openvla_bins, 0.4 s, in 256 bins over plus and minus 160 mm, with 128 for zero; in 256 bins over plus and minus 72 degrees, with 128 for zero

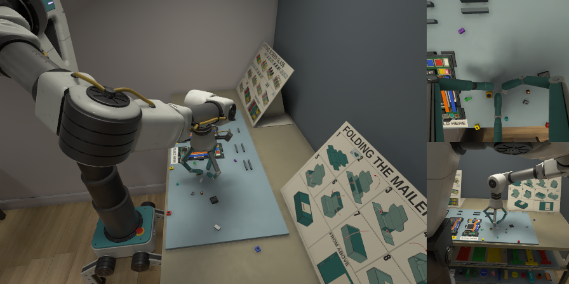R -25 124 854, 4 79 61, -43 57 -70, 18, tips 0 -15 167, 13 8 168, -13 8 167. Base. Camera 633, -4 -79 -61

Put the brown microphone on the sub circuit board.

120 152 101 127 93 101 27 128 128 128 128 128 128 128 128 128 128 128 128
